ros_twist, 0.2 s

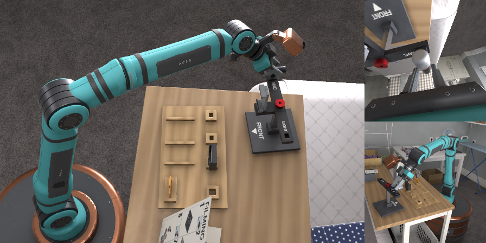R 888 245 229, 64 -1 -77, 1 100 0, 32. Camera 502 -669 1482, 4 51 -86, 99 -11 -2

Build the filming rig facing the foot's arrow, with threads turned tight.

twist: {linear: {x: -0.025, y: 0.001, z: 0.051}, angular: {x: 0.00, y: 0.00, z: 0.00}}
gripper: {position: 0.032}
